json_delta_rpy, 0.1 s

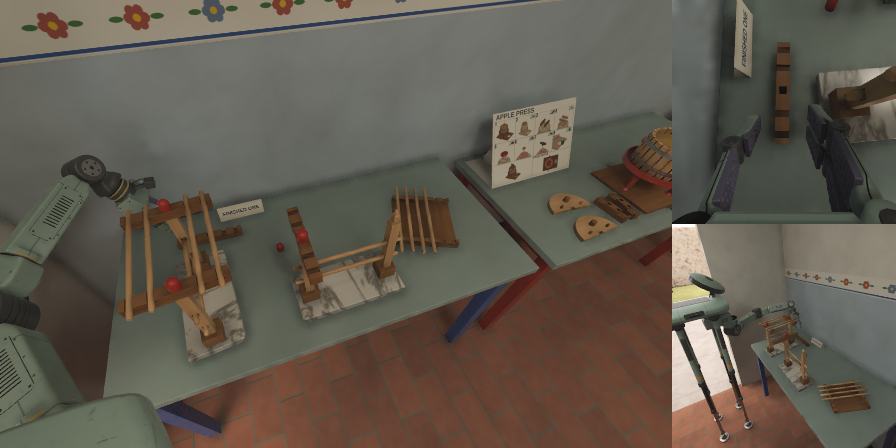R 862 -88 885, -5 -48 -88, -100 9 0, 52. Base. Camera 95 -307 1590, 59 -26 -76, -40 -92 0

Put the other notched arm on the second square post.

{"arm": {"position": {"x": 0.5, "y": -1.3, "z": -17.8}, "rotation": {"roll": 0.2, "pitch": 0.0, "yaw": -0.1}}}
